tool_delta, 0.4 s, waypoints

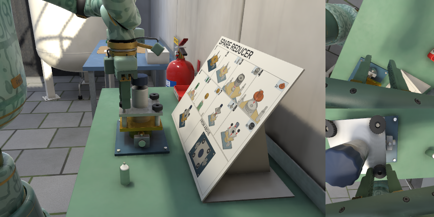R -92 241 624, 0 100 0, 29 0 -96, 25. L -115 206 854, 0 100 0, 90 0 43, 35. Base. Camera 1225, 1 38 92, 100 -2 0

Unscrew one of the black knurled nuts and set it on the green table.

R500500499500500449475 L500500500 B500500500
